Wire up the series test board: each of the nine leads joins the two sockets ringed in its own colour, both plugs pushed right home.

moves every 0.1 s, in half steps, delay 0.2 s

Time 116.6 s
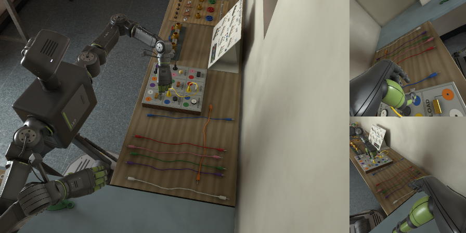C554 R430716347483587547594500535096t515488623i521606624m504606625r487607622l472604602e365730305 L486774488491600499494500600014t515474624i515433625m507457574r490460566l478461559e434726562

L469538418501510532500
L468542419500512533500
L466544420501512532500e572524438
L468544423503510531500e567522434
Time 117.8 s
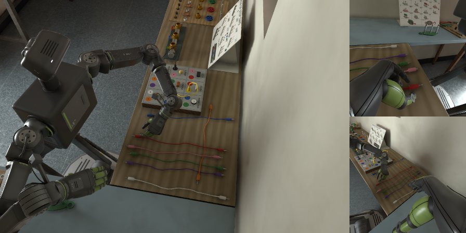C554 R430716347483586547594500535096t515488623i521606624m504606625r487607622l472604602e365730305 L466799444433573511517500599014t515474624i515433625m507457574r490460566l478461559e473745527

hold
hold
L498498501500500500500
L498498501
L497500502
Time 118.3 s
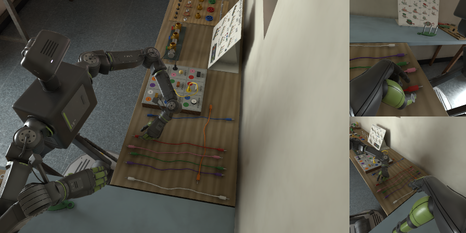C554 R430716347483586547594500535096t515488623i521606624m504606625r487607622l472604602e365730305 L464801442430571513518500598014t515474624i515433625m507457574r490460566l478461559e474747523

L491506501
L485514498
L482520497
L486520500501502497500
L491516501
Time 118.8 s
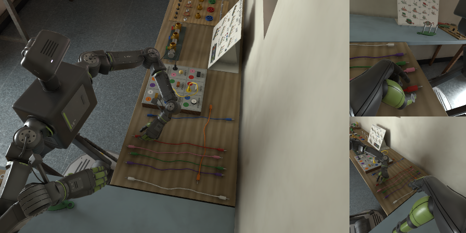C554 R430717347483586547594500535096t515488623i521606624m504606625r487607622l472604602e365730305 L463803442430571513518500598014t515474624i515433625m507457574r490460566l478461559e473748523

L496510500500500500500
hold
L498502501t499497500i500501500
Lt500490498i501508498m500500498r500499498l501500498
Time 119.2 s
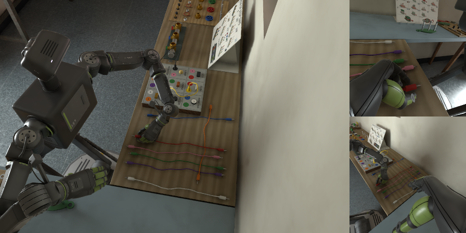C554 R430717347483586547594500535096t515488623i521606624m504606625r487607622l472604602e365730305 L461807441431571514519499598014t516474624i515433625m507457574r490460566l478461559e473750523

Lt501483496i502514496m500500497r500500497
Li502513496m500500497l501500497
L498500501i501507498m500500497r500500497
L497500502t499499500i500501501m500500497r500500497l501500497
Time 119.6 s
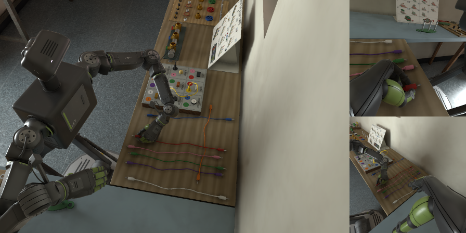C554 R430717347483586547594500535096t515488623i521606624m504606625r487607622l472604602e365730305 L461807441431571514519499598001t517465623i517441623m507457571r491460564l479461557e473750522

Lt499498499i500502500m500500497r500500497
Lt499497499i500504499m500500497r499500497l500500498
Lt499495499m500500497r499500497l500500498
Lm500500497
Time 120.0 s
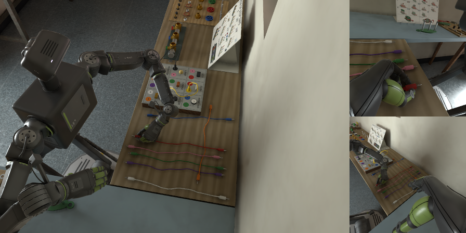C554 R430717347483586547594500535096t515488623i521606624m504606625r487607622l472604602e365730305 L460807441431571514519499598002t517466623i516441624m507457567r490460559l479461554e473750523

Lt499493498i500506498m500500497r500499498l500499498
hold
L499498503m500499498l500499499
L499494503r500499499l500499499e503490501
L498488501t500495499i501506499m500499499
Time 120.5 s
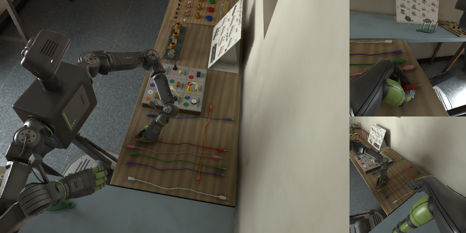C554 R430717347483586547594500535096t515488623i521606624m504606625r487607622l472604602e365730305 L460807441431571514519500598001t517465623i516441624m507456564r490460557l479460552e473750523

L498482501t500498500i500502500r500498499l500499499
L498476501t500500501i500501500m500500501r500499500l500500501
L499474503t500498500i500502500m500500503r500499502
L499484503r500500502l501501502
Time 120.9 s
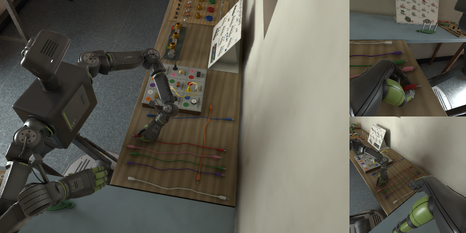C554 R430717347483586547594500535096t515488623i521606624m504606625r487607622l472604602e365730305 L460805441431571514519499598002t516465623i516441624m507455563r490458556l478459551e474748523

Lt501497499i501503499m500500503r500500502
Lt501496499i501504499l501500501
Ll500500501
hold
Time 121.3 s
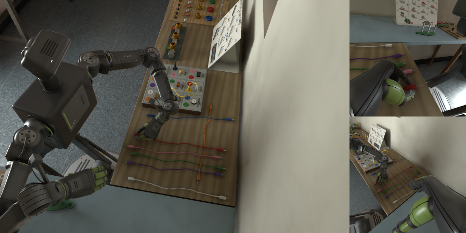C554 R430717347483586547594500535096t515488623i521606624m504606625r487607622l472604602e365730305 L460802441431571514519499598003t516466624i516440625m507456566r490458558l479460553e474747524

hold
L498500504
hold
L497498502
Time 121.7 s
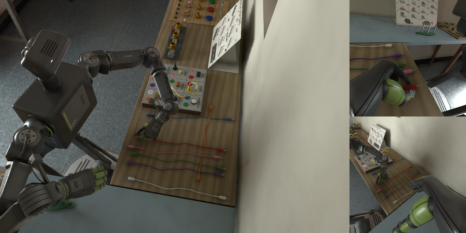C554 R430717347483586547594500535096t515488623i521606624m504606625r487607622l472604602e365730305 L460802441431571514519499598002t516465624i516441625m507456567r490458559l478460554e474747524

hold
hold
L502480506499496498500
L505462511498492494500t500495499i500506499
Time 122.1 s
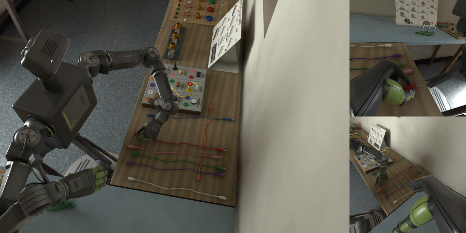C554 R430717347483586547594500535096t515488623i521606624m504606625r487607622l472604602e365730305 L460802441431571514519499598002t516465624i516441625m507456567r490458559l478460554e473747524

L510446520499486487500i501506498m500500499r499500499l500500499
L517436527498480482500t501494499i501507498m500500498l500499499
L529434534497474481500t501493498r500500498
L539438539498472478500l500499499
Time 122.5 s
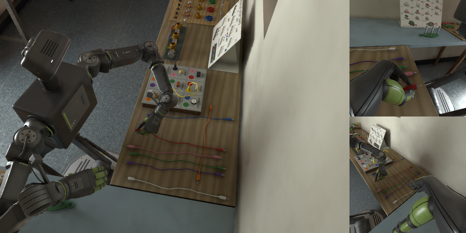C554 R430716347483586547594500535096t515488623i521606624m504606625r487607622l472604602e365730305 L463792445437577506508499600002t516466624i516442625m507455566r490458558l478459553e469741533

L550450542501472478500t501492498i501507498m499500499r500499499
L560458543502472477500t501490497i501509497m499500498r500499499e465464541
L564464542502472477500t501492498i501507498l500500499
L564468542504472476500t501493498i501506498
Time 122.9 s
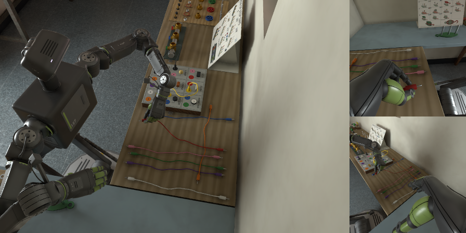C554 R430716347483586547594500535096t515488623i521606624m504606625r487607622l472604602e365730305 L474781453451587494486500599001t516465624i516442625m506455564r490457557l478458552e460732545

L564470542505472478500l501500500
L565472539508472479500
L567474538508472479500
L567476538508472479500
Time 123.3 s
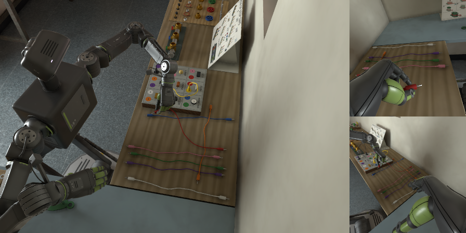C554 R430716347483586547594500535096t515488623i521606624m504606625r487607622l472604602e366730305 L487775461466593488468500595001t516465624i516441625m506456563r490457557l478458551e455729550

L567478538511472479500
L567478538512472478500
L567478538512472478500i501508498
L567478538513472480500t502491497i501509497
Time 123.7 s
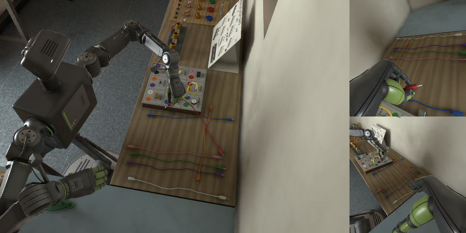C554 R430716347483587547594500535096t515488623i521606624m504606625r487607622l472604602e366730305 L503771470483598490448500585001t516465624i516441625m506456563r490457557l478458551e451728552

L565478539514472481500t502489497i502511496
L563480540515472483500t502488496i502512495l500500499
L562480546517472482500t502486495i502514495r500500499
L560480550517472482500t502484494i502515494
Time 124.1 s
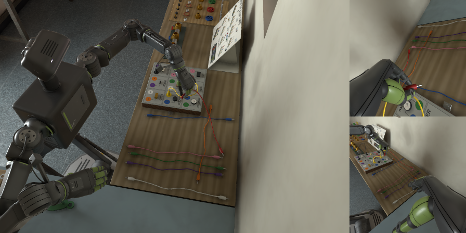C554 R430716347483587547594500535096t515488623i521606624m504606625r487607622l472604602e366730305 L519766479499600499431500572001t517465624i517442625m506456563r490457557l478458551e452726552

L555480553518472484500e507490493
L550482556519472485500m500499500e507486493
L541482564519472485500
L529484572520472487500t501488496i501513495
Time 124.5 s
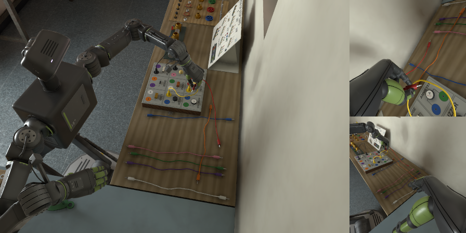C554 R430716347483587547594500535096t515488623i521606624m504606625r487607622l472604602e365730305 L532762491509599513417501556000t517464624i516442625m506456563r490457556l478458551e454725551

L510486576521472489500t501489497i501511496
L491492579522472491500t501495498i501506498
L475500577522472491500t501494498
L468510572522472491500t501493498i501507498
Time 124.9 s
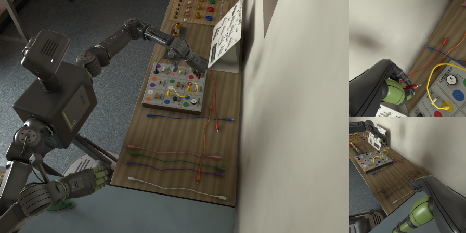C554 R430716347483586547594500535096t515488623i521606624m504606625r487607622l472604602e365730305 L537760508513594530407501537001t517465624i516442625m506455563r490457556l478458551e453724551

L470522569522472493500i501506498l500500501
L476536567524472497500r500500501
L485552559524472497500
L494562551524472497500
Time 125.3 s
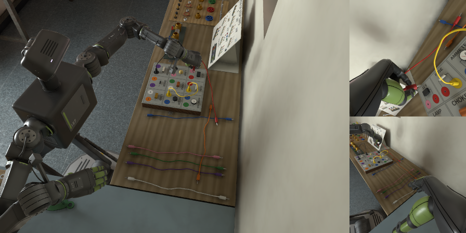C554 R430716347483587547594500535096t515488623i521606624m504606625r487607622l472604602e365730305 L531763524509587548401502516002t517465624i516442625m506455563r490457556l478458551e446726556

L502564541523474499500
L506564532522476501500
L507558522517480501500
L507548515514484500500
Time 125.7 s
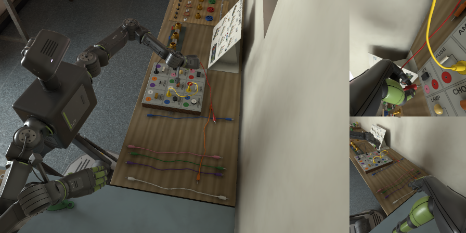C554 R430716347483587547594500535096t515488623i521606624m504606625r487607622l472604602e365730305 L530776536499577564400502496002t517465624i516442625m506455563r490457557l478458551e448728554

L505536511512486500500
L504524507507490500500e523504481
L502512503e512498490
hold
